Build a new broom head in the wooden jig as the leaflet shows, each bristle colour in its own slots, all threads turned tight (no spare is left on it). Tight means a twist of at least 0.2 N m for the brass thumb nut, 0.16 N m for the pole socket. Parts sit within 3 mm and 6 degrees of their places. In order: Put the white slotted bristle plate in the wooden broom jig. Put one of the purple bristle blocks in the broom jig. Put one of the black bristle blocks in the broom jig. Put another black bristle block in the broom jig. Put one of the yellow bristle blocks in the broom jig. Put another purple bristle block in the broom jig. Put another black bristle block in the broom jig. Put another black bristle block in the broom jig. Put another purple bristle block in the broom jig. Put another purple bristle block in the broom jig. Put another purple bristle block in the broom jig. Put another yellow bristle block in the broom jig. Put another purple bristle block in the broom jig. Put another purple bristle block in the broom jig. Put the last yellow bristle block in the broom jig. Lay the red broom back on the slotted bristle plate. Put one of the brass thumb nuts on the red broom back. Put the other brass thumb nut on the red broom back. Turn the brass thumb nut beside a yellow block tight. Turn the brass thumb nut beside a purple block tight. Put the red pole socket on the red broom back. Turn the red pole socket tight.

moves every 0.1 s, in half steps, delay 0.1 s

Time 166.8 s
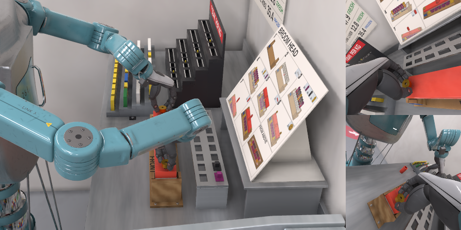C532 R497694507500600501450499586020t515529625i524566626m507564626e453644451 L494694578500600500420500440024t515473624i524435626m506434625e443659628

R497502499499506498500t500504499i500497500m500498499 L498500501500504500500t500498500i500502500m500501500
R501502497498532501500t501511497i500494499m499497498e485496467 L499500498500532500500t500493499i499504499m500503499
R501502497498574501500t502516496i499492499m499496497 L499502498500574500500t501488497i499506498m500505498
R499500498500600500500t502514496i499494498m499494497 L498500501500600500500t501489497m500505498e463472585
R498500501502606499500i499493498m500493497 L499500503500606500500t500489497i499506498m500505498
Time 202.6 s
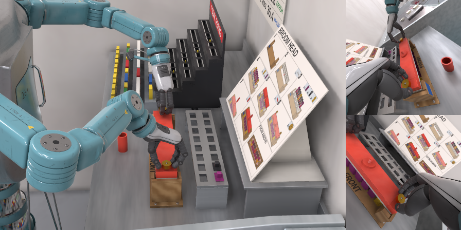C532 R497695507500600500594500533027t514526624i524568625m506568625e443638432 L493695578500600500456500590027t516474624i524432625m506431625e434642652

R499500498500418500500t501503500i499499500m500498499 L499502498500418500500t500498500i499501500m500502500
R502498499500420500500t501500500i500501500m500499500 L500500500500418500500t500500501m500501500
R502500499500436500500t500504499i500499500m500498499e503486501 L503498501499436498500t500495499i499502500m500502499
R501498502502466499500t501511497i500496499m500495498 L503498501499466498500t501488497i500505499m500506498
Rt500500501i500501500m500501500 Lt499500500i501500500m500501500
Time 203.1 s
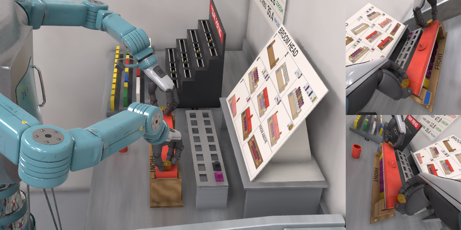C532 R497695507500600500556500583024t515528624i524568625m506566625e442633430 L493695578500600500411500546024t515472624i523434625m506433625e433646652

Rt501506499i499498500m500498500 Lt500503501m500499501
Rt501510497i499497499m500496499 Lt500504501m500498501
Rt500498500i500500501m500501501
Rt500497501i501503501 Lt500498500i500501500m500502500
R501500502500502500500t500506499i500499500m500498500 Lt500494500i500504500m500505500
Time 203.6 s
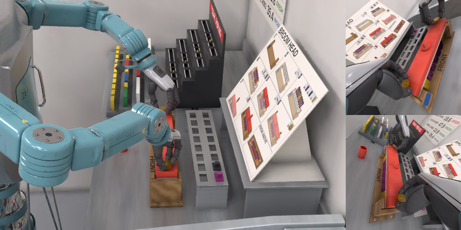C532 R497695507500600500555500584021t515529624i523566625m506566625e442633430 L493695578500600500410500544025t515473624i524433625m506433625e433646652

Rt502517495i499493498m500492497 L500502500500502500500
R500500500500504500500t503526491i498488497m499488496 L500502500500504500500t500495500i500504500m500500499
R501500502500504500500m499490496 L498502501500504500500t500495499i499501500m500502499
R501498502500504500500m499489496 L498502501500504500500t501486495i499505498m500507497
R501498502500506500500i499491497 L500502500500506500500t502478492i498510497m500512496
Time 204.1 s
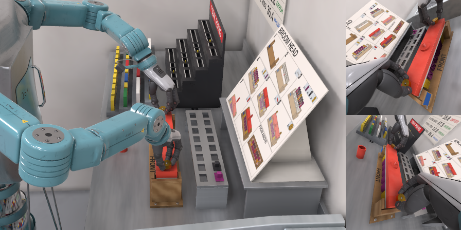C532 R497695507500600500557500582017t516531624i523564625m506564624e442633430 L493695578501600500411500546019t515469625i524435626m506435625e433646652

R500500500500528500500 L500502500501528502500t502483494i498509497m500511496
R500500500500554500500t502524491 L500500500501554502500
R500500500500568500500t502521493i499493498m500490496 L499500498498568501500
R503500501500572500500t505522492i499493498 L499500498498570501500t499483494m500508497
R504500500500572500500t507523492m500488495 L499500498500572500500t497482494i499510497m500508497
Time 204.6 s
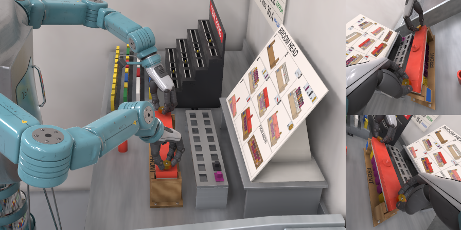C532 R496695507499600500580500560016t512532623i523562624m506565625e442634430 L493695578500600500431500572017t519468624i523436625m506437625e433644653

R503498498499570498500m500487495e522510529 L499500498500570500500t496480493i499511497m500510497
R503498498499556498500t509523492 L498500497500556500500t496478492i499512496m500510496
R503498498500538500500 L496500498500538500500t495476491i498513496m500511496
R502498496500528500500t511523492 L496500498500528500500t494476491i498512496
R502498496500526500500 L496500498500526500500t493477490
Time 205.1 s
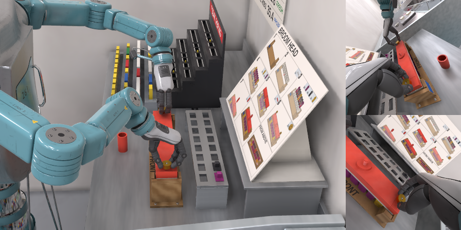C532 R497695507500600500599500512015t509532623i524561624m507565625e446637436 L494695579500600500476500597015t521467624i524436625m506438625e436644648

R502498496500526500500t513523491i498494498m499487494 L496500498500526500500
R502500496500526500500 L497500499501526502500t491477490m500511495
R499500498500492500500 L500500500500492500500
hold
Rt513523491
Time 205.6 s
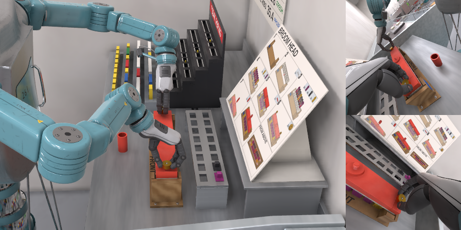C532 R497695507500600500600500499015t510533623i524561624m507565625e447639438 L494695578500600499490501599014t520467624i523438625m506437625e438645646

L502500499t493477491i499509497
hold
R502500499500506500500 Lt495487496i499505499m500507497
R503498498498516501500 L502500499501504502500t500499500i500501500m500501500
R505498497498522501500t512522491i498492497m499486494 L500500500503488501500t500501500i500499500m500499500
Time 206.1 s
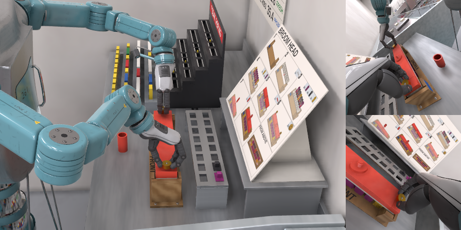C532 R497695507500600501600500502016t513533623i524562624m507565625e447638437 L493695578501600499485501599015t518468624i524438625m506437625e437645647

R505498497500526500500 L500500500503452501500t500501500i500498500m500498500
R503498498500522500500t507513496i498496499m499492497 L500500500500424500500t499501500i500498500m500498500
Rt500501500i499500500m500499500 L500500500500414500500t499502500i500497500m500498500
R502498496500502500500t500499500i500501500m500501500 L500500500500412500500t500501499
R502498496500496500500t501499500i500502500m500502500 L500500500500412500500m500500499
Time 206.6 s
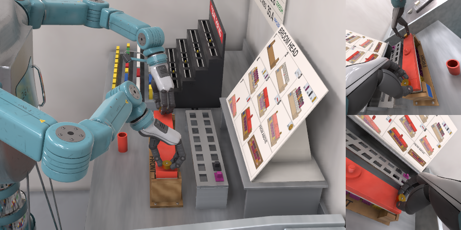C532 R497695507500600500599500486018t511531624i524562624m507566625e449639441 L493695578500600501437499578022t518471624i524434625m506433626e433643652

R501498497500492500500t501500500i500502500m500503500 L502500499499424498500i499500499e503508493
R502496499t501499499i500503500m500503500 L502498499499456498500
R502490499t501495500i500506500m500504500 L502498499499484498500i500501500
R500478500t502494500i500505501m500502500 Lt499501501
R498474501t503494501
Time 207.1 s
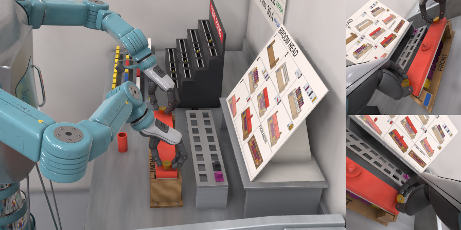C532 R497693507500600500599500490027t513527624i525568625m507570625e448638440 L494695578501600500410500543022t519471623i523434624m506433625e433645651

R498484501t502497501i499501501e503488501 Lt497503501i500498501m501500500
Rt501500500e503490501 Lt497502500i500499500
Rt500501500 Li500499500
Lt499500500
hold
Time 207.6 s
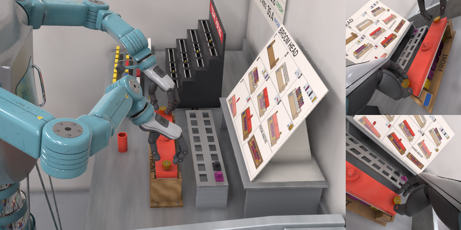C532 R497691507500600500599500490032t515523624i524570626m507570625e449636440 L494695578500600500410500544025t515473624i524433625m507433625e434645651

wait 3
L498502501500502500500t500496500i500503500m500504500
L498502501501504502500t500495500m500505500
L498502501499504503500i500503500
L498502501500504500500t499500500i500499500m500501500
L498502501500504500500t500491497i499503499m499505498
L498502501500508500500t501482494i499508498m499509496
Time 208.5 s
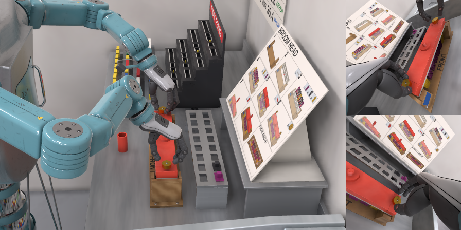C532 R497691507500600500599500490032t515523624i524570626m507570625e449636440 L493695578500600500411500546020t515471625i524435625m507435626e433645652

L500502500500530500500t502475490i498512496m499513494
L500500500500556500500t502477491
L500500500500568500500t501480493i499510497m500511496
L500500500498570501500t498484495i499508498m500509497
L499498498500572500500t495481494i499510497
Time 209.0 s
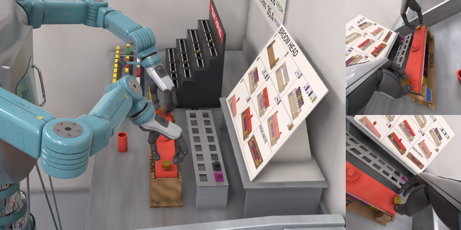C532 R497691507500600500599500490032t515523624i524570626m507570625e449636440 L493695579500600500436500577016t521468624i523436625m506438624e433642652

L498500497500574500500t493479492i499512496m500508496
L498500497500574500500t492478491i499514495m500508496
L495500496498570501500m500506497
L495498496500554500500t493478491
L495498496500538500500
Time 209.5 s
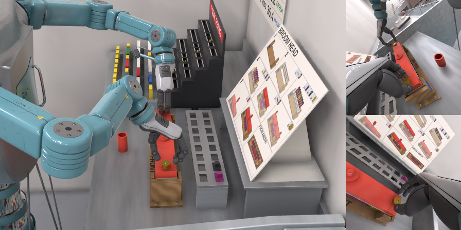C532 R497691507500600500599500490032t515523624i524570626m507570625e449636440 L494695579500600500493500600014t521467623i524435625m505441623e439644645

L495500496500528500500
L495500496501526502500t490479492m501504499
L495500496501526502500
L500500500500494500500
Lt489478491m501503499
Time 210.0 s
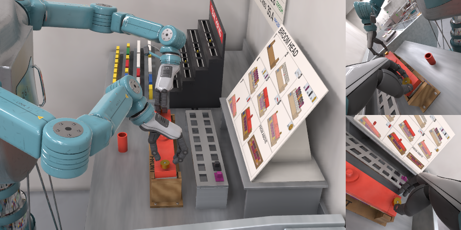C532 R497691507500600500599500490032t515523624i524570626m507570625e449636440 L494695579500600500515500599014t521467624i524434625m505442623e442645641

hold
hold
Lt489479491
hold
R498490501500496500500t500497500i500503500m500503500 L496498498502508499500
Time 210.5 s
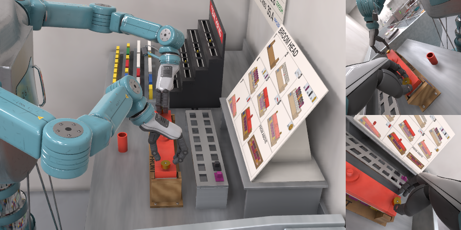C532 R497691507500600500599500490032t515523624i524570626m507570625e449636440 L494695579500600499507501600014t519467624i524434625m505441624e441645643

R498474504500490500500 L492498495502516499500
R490458518500482500500 L491498493503524501500
R475452540500472500500 L492498495501528502500t488478490i498515495
R462464560500466500500 L493498497501522502500t494489496i499508498m501501499
R454488574500462500500 L495500499t509502501i500499500m500498501
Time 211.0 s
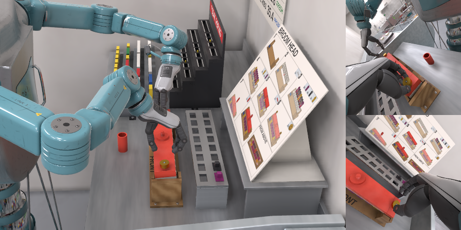C532 R495683511500600500600500503037t515521624i524573626m507573625e449633440 L494695578500600500521500598011t510465622i524435625m505444623e443645639

R451508581500462500500e521502539 L497500502502500499500t509509504i500496501m499496502
R450518584500464500500e523506542 L497502502502492499500t508508503i500496500m499496501
R450518584500464500500e522508545 L495502503501490502500t509506501i500497500m499496500
R452520583501462502500 L495498503501494502500t509504501i500497500m500496500
R452520580501462502500 L497488499t507506500i500495500m501491501
